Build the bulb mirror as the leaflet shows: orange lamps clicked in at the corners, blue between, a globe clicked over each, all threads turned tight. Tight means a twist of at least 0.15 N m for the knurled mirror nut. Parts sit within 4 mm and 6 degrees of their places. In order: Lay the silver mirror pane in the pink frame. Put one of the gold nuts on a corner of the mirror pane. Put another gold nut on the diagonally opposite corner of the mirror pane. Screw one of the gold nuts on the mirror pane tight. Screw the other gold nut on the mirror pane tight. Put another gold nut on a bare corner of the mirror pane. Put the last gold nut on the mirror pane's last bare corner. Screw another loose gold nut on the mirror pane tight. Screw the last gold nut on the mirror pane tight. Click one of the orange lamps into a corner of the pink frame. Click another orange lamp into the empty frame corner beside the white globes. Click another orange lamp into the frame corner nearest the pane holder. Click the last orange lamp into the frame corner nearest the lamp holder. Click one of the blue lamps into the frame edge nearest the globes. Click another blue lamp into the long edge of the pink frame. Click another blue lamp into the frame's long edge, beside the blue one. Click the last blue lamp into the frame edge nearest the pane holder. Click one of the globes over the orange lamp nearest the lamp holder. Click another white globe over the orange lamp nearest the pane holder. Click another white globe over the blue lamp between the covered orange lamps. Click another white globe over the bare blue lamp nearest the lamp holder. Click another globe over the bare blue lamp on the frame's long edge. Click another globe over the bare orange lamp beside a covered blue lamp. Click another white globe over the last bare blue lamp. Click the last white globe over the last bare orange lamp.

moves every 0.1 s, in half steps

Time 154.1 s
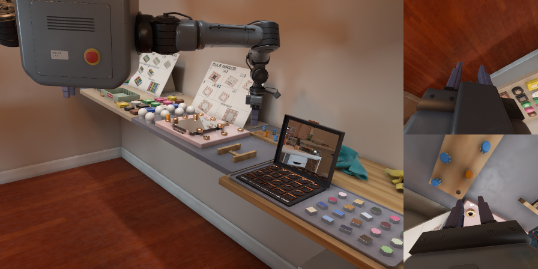C520 R569624629500600500487500401034e558526562 L353608652500600500517500599038e304506607

R570516481e501502498
R544520489e500500507
R521512496
R505504499
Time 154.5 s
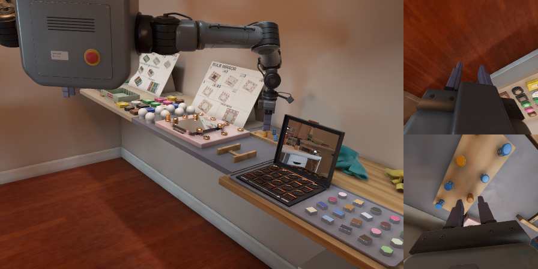C520 R580628625500600500487500401034e558527562 L353608652500600500517500599038e304506607

hold
hold
R499522502
R498542503
R498542503
